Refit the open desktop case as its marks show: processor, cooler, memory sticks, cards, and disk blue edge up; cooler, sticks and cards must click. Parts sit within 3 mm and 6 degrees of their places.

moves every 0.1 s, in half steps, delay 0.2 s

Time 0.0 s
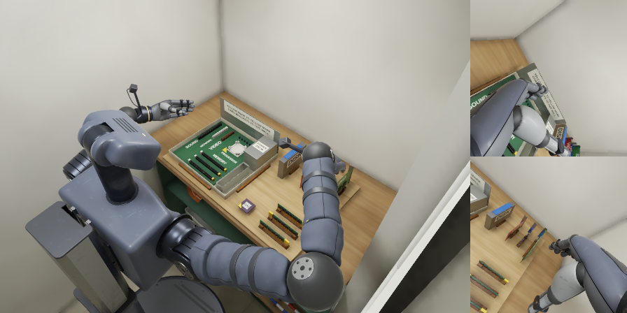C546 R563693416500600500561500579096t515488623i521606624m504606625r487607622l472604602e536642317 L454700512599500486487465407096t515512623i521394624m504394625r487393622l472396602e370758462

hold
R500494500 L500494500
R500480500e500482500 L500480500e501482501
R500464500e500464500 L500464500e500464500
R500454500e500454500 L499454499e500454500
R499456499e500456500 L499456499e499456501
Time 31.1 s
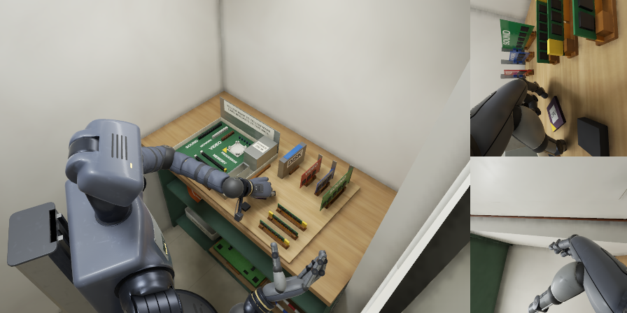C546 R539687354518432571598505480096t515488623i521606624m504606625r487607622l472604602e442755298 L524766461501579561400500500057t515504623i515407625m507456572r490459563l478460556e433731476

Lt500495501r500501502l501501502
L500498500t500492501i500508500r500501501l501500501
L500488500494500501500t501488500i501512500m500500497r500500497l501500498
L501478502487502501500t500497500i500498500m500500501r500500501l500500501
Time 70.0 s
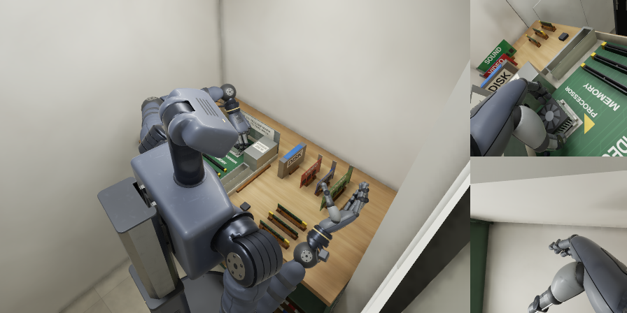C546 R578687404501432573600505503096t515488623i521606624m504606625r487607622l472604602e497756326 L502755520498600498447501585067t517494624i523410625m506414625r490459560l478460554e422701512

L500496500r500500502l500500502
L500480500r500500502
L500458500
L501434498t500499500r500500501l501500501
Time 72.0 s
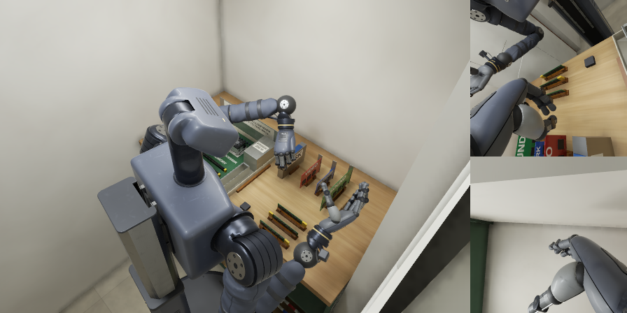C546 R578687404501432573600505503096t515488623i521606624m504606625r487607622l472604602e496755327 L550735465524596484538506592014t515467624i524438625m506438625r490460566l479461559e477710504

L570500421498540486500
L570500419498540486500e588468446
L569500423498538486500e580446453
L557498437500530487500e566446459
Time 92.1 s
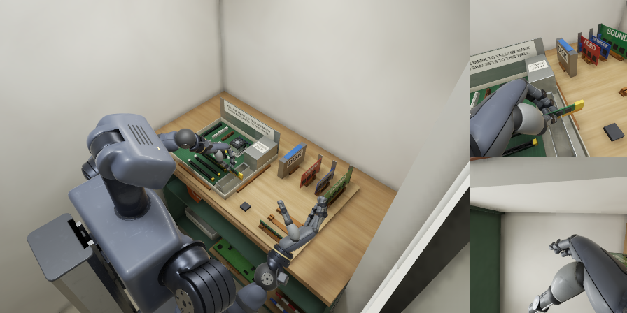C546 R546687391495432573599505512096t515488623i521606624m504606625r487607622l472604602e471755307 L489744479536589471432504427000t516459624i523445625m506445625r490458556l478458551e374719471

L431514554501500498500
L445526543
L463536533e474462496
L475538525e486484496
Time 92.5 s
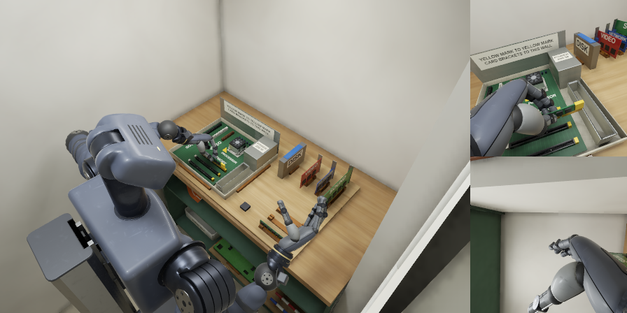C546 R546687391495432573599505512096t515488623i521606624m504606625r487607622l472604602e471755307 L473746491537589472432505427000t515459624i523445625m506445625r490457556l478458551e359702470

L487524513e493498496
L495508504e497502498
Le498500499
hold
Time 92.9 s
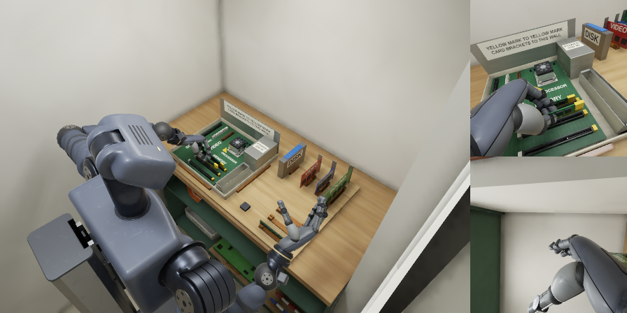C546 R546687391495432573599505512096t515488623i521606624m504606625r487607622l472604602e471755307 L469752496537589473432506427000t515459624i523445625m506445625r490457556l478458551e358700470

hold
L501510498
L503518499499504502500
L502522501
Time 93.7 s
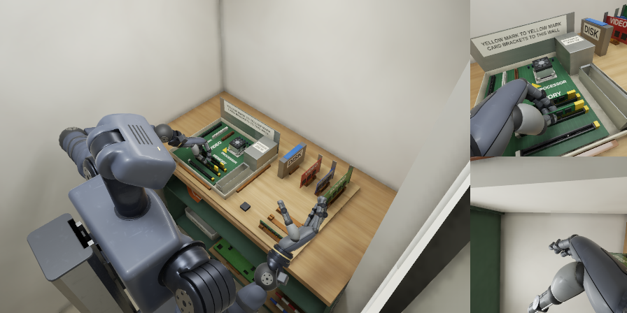C546 R546687391495432573599505512096t515488623i521606624m504606625r487607622l472604602e471755307 L469756496536589472431505428000t515459624i523445625m506445625r490457556l478458551e358702469

hold
L501506498
L499510497
L498518496
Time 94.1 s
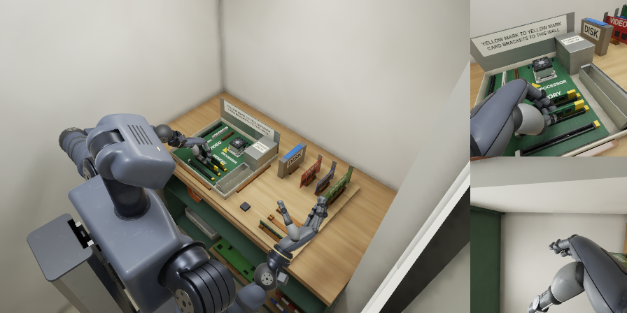C546 R546687391495432573599505512096t515488623i521606624m504606625r487607622l472604602e471755307 L469756496536589472431505428000t515459624i523445625m506445625r490457556l478458551e359702469

L498524496t507449461
L496526495
L496532495
L496532495
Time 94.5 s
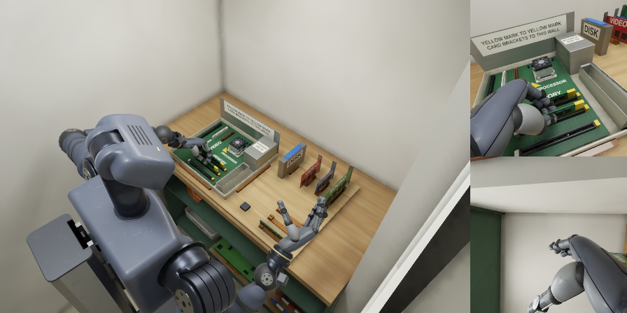C546 R546687390495431573599505512096t515488623i521606624m504606625r487607622l472604602e470755307 L469758495536589472431506428000t516459624i523445625m506445625r490457556l478458551e358703469

Lt510448459
hold
L497530493
hold
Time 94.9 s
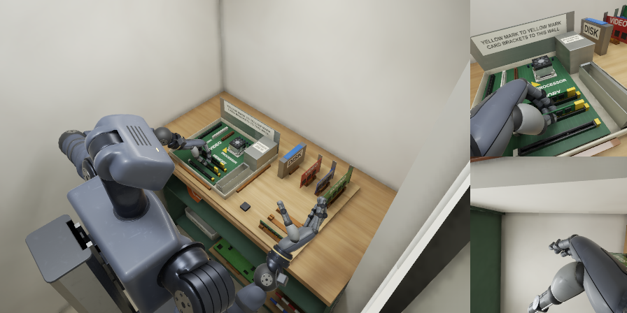C546 R546687390495431573599505512096t515488623i521606624m504606625r487607622l472604602e470755307 L469758495537589473431507428000t516459624i523445625m507445625r490457556l478458551e358704468

L497528493t506457473i496522489m498522487
L498518496t501484494i499508497m499508496
L501508498t500501500i500499500m500499500
L503502499t500502500i501498500m500499500
L501500498t500503500i500497500m500497500
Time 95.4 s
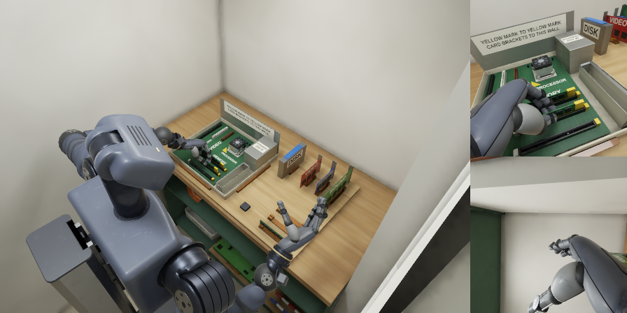C546 R546687390495432573599505512096t515488623i521606624m504606625r487607622l472604602e470755307 L469758495536589472431506428001t516460624i524444625m506444625r490457556l478458551e358703469

L499498497t500503499i500496500m500496500
L499496497t500507500i500494500m500494500r500502503l501502502
L499496497t499505500i500496500m500494500r500501503l500501503
Li500499500r500502507l501502505
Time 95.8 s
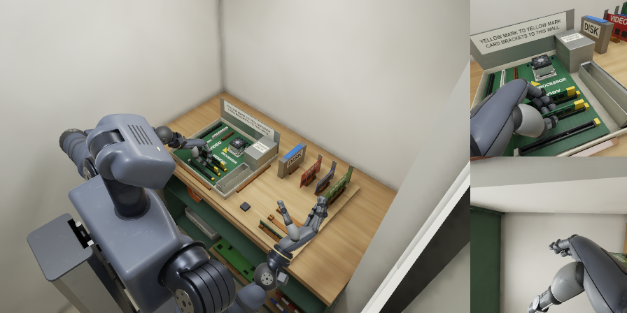C546 R546687390495432573599505512096t515488623i521606624m504606625r487607622l472604602e471755307 L469758495535589472431505428009t516464624i524439625m506440625r490457557l478459552e358703469

Li500502500m500496500r500500504l500501503
Lr500501503l501502503
L502496501r500500502l501501503
L502478501i500501500m500497501r500500502
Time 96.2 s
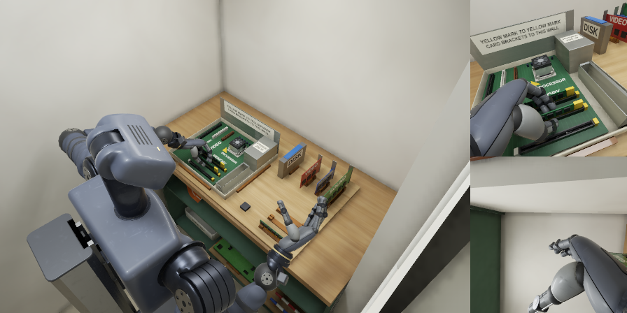C546 R546687390495432573599505512096t515488623i521606624m504606625r487607622l472604602e471755307 L468757495535589472431505428014t515467624i524439625m506438624r490459562l478461556e358702469

L504458498t500503500i500497500m500494501r500500502
L513452482i500497500m500498501r500500502l500500501
L526456462m500501500
L543474442497500501500m500503500r500501501
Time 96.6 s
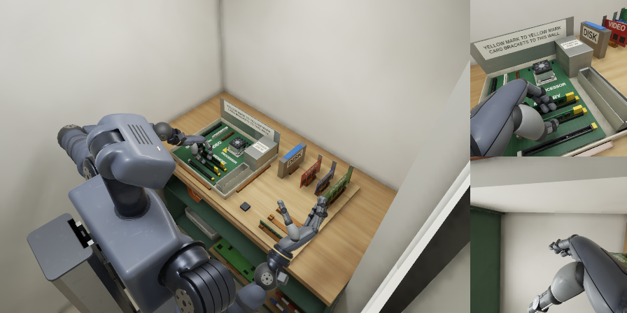C546 R546687391495432573599505512096t515488623i521606624m504606625r487607622l472604602e471755307 L470750494535589472431505428019t515469624i524437625m506433625r490459565l479461559e358699470

L558494426
L567502419499500502500
L568502418499500502500
L567502417499500502500
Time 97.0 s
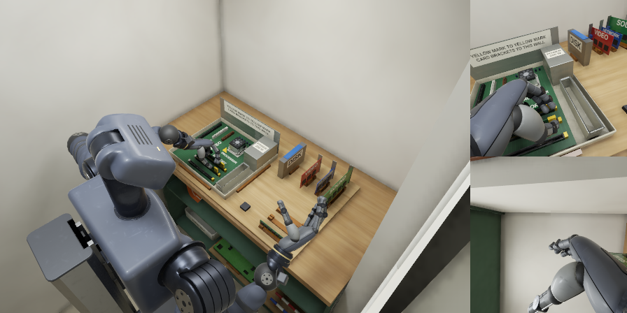C546 R546687391495432573599505512096t515488623i521606624m504606625r487607622l472604602e471755307 L481747479535589471431503428019t515470624i524436625m506436625r490460566l479462559e367714470

L567502417499502502500
L565502418499502502500
L565504418498500503500
L565504416
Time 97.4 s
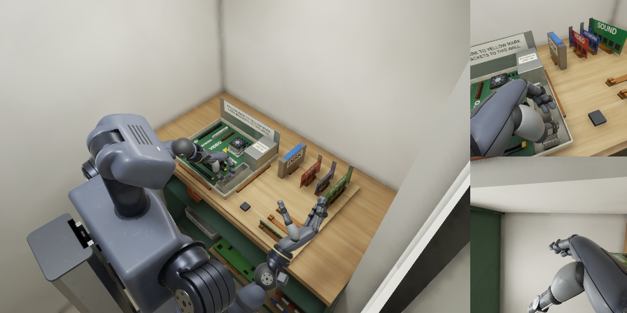C546 R546687391495432573599505512096t515488623i521606624m504606625r487607622l472604602e471755307 L495748461533589470430502428019t515470624i524436625m506436625r490460566l479462559e385731467

L565502416499500502500
L565502418
L565504418499502502500e597532466
L565504418e593524464
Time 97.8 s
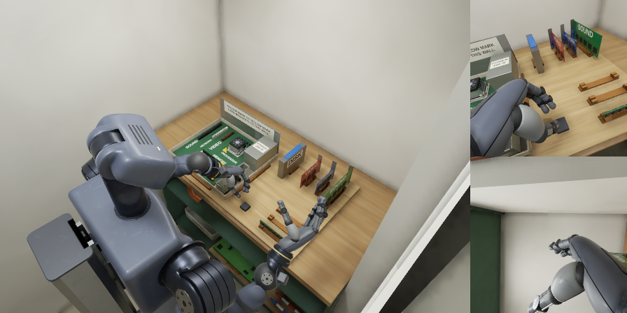C546 R546687391495432573599505512096t515488623i521606624m504606625r487607622l472604602e471755307 L509748444532590469431500428019t515470624i524436625m506436625r490460566l479462559e407742460

L564504420499500502500e590520458
L564504417e587514451
L562502421499500502500
L550502435
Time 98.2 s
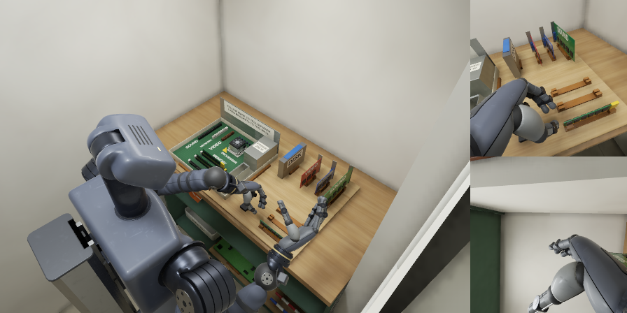C546 R546687391495432573599505512096t515488623i521606624m504606625r487607622l472604602e471755307 L523749426531590468430498428019t515470624i524436625m506436625r490460566l479462559e426747451

L537502452497500501500
L519500474
hold
L499500502
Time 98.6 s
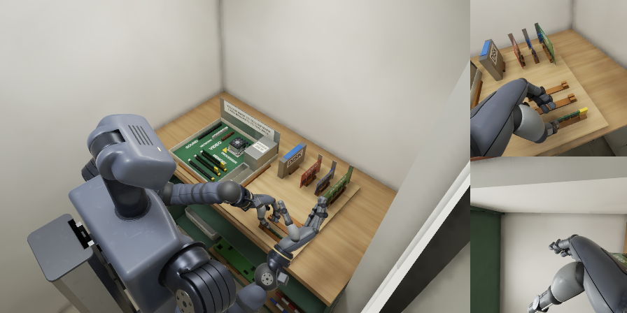C546 R546687390495432573599505512096t515488623i521606624m504606625r487607622l472604602e471755307 L532750415530590467430497428019t515470624i524436625m506436625r490460566l479462559e437747444

hold
hold
hold
L506518494502502501500
L513536491
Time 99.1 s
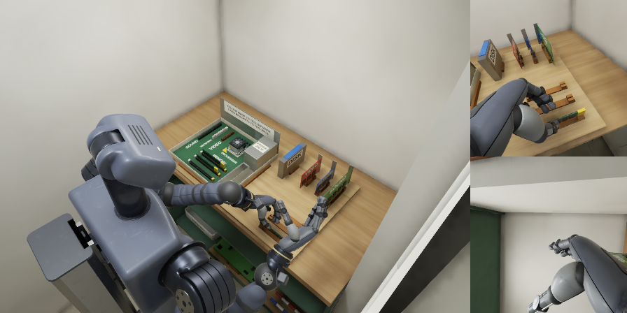C546 R546687391495432573599505512096t515488623i521606624m504606625r487607622l472604602e471755307 L532750415530589467430497428019t515470624i524436625m506436625r490460566l479462559e437748444

L510540492499502502500
L505534496
L501528498
L500524500
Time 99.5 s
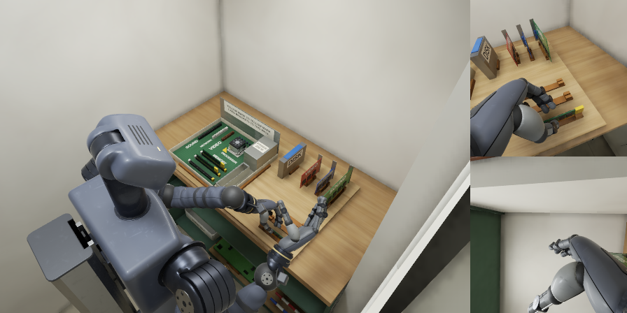C546 R546687391495432573599505512096t515488623i521606624m504606625r487607622l472604602e471755307 L533756414528590466429496429019t515470624i524436625m506436625r490460566l479462559e435749442

L500516500
hold
hold
Lt500497500i500504500m500504500
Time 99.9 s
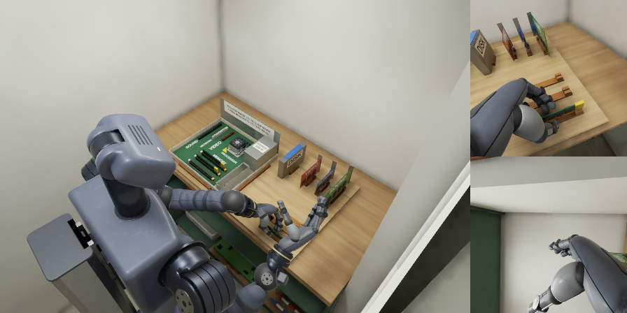C546 R546687391495432573599505512096t515488623i521606624m504606625r487607622l472604602e471755307 L534761414529590466429496429019t515470624i524436625m506436625r490460566l479462559e434750441

Lt500496500i500505500m500505500
Li500505500m500505500
Lt500496500i500505500m500505500
Lt500497500i500505500m500505500
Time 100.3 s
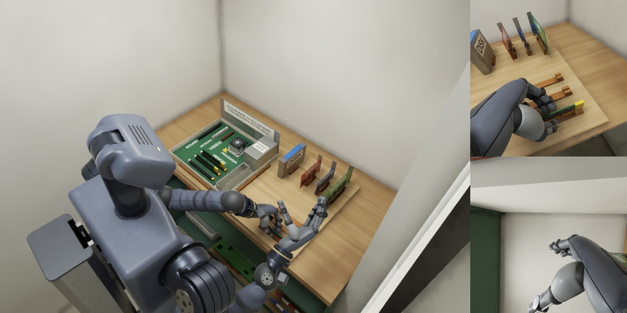C546 R546687391495432573599505512096t515488623i521606624m504606625r487607622l472604602e471755307 L534761414529590466429496429011t515467624i524441625m506440625r490460566l479462559e434750441

Lt500497500i500505500m500505500
Lt500496500i500506500m500505500
Lt500498501i500503500m500500499
Lt502479492i497510495m499510494r500499499l500499499
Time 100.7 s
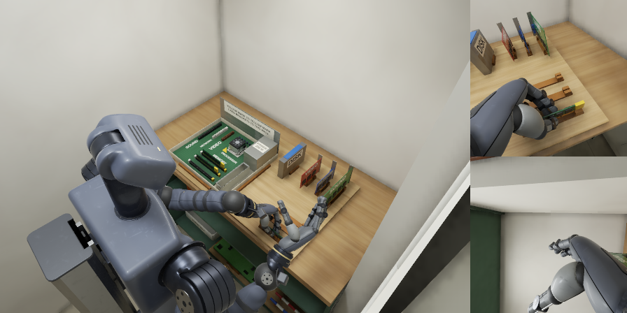C546 R546687391495432573599505512096t515488623i521606624m504606625r487607622l472604602e471755307 L534761414529590466429496429004t515464624i524445626m506445626r490460566l479462559e434750442

Lt506460476i495520489m498520487r500500497l501499498
Lt509449460i493528482m498527481l501499497
Lt509451462r500500497
Li494530482m497528481r500500497l501500498
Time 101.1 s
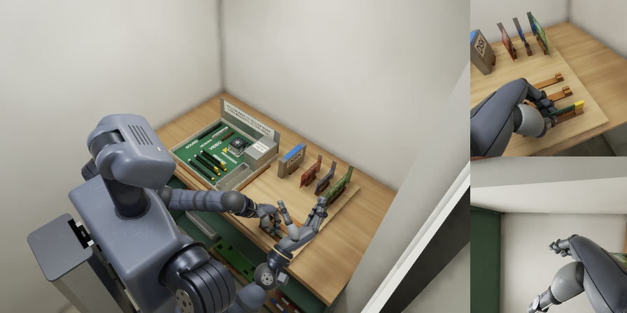C546 R546687391495432573599505512096t515488623i521606624m504606625r487607622l472604602e471755307 L534761414529590467429496429000t515460623i522446625m506446625r490460564l479461557e434750442

Lr500500497l500500498
Lr500500497l500500498
L498496499e505496508
L498478499i493529483r500499497l500499498
L496458502
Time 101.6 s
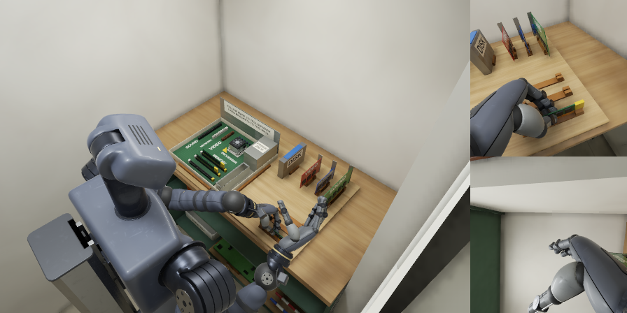C546 R546687391495432573599505512096t515488623i521606624m504606625r487607622l472604602e471755307 L534761414529590467429496429000t516460623i523446625m507446625r490460560l479460554e434749442

L489434510500500500500
L479424522t507452464r500499498l500499498e519480526
L459442543501498498500e488478549
L441470564e448486557
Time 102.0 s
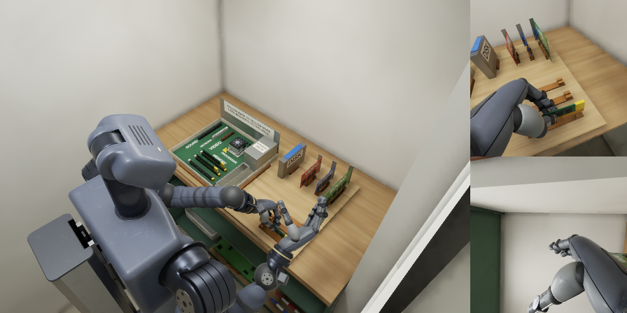C546 R546687390495432573599505512096t515488623i521606624m504606625r487607622l472604602e471755307 L532750415529590467429497429000t516460623i524446626m507446625r490459558l479459552e438747445

L429488576501498498500i492530482r499498499e420492552
L426496576504496498500e410492545
L429500576504496498500
L430502574501496498500
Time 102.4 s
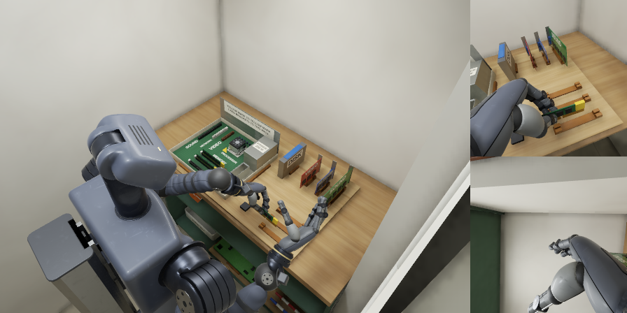C546 R546687391495432573599505512096t515488623i521606624m504606625r487607622l472604602e471755307 L519744429531590468431498428000t516460623i524446625m507446625r490458556l478459551e423744456

L429500576502496497500
L428500577
L428500577504498498500
L429500576504496498500e387440526
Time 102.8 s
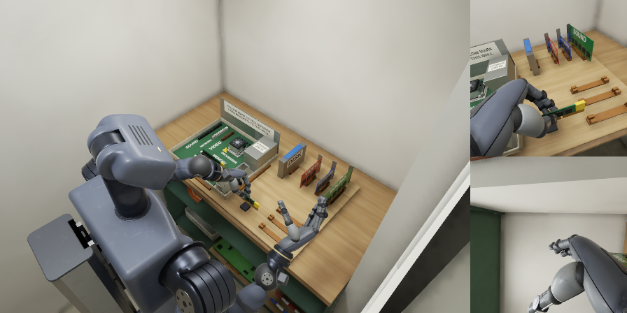C546 R546687391495432573599505512096t515488623i521606624m504606625r487607622l472604602e471755307 L504744445534590471433502426000t516460623i524446625m507446625r490457556l478459551e400739464

L429500576
L429500576501496498500
L428502577502496497500
L429502576504496498500
